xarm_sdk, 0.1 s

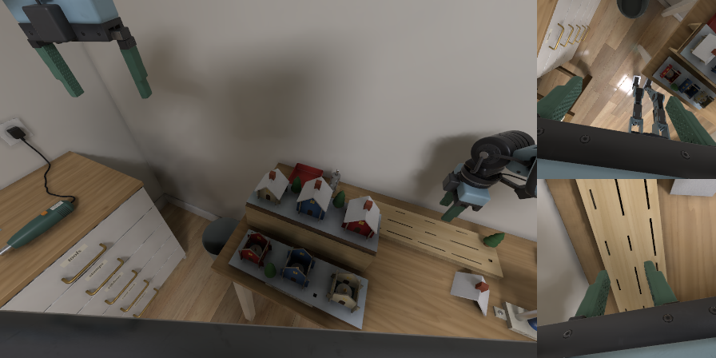R 502 -470 929, 0 -6 -100, -93 38 -2, 46. L 472 289 1260, 0 0 -100, 0 -100 0, 110. Base. Camera 131 6 1414, 69 3 -72, 5 -100 0
right.set_servo_cartesian([501.5, -469.8, 929.2, -178.9, -3.3, -112.2])
right.set_gripper_position(354)
left.set_servo_cartesian([471.5, 288.6, 1260.3, 179.8, -0.2, 0.0])
left.set_gripper_position(850)
base.move(0.0, 0.0, 0.0)

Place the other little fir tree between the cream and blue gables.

right.set_servo_cartesian([501.0, -471.2, 928.7, -178.9, -3.1, -112.3])
left.set_servo_cartesian([471.0, 286.6, 1261.0, 179.9, -0.3, 0.0])
base.move(-5.5, -22.9, 0.1)
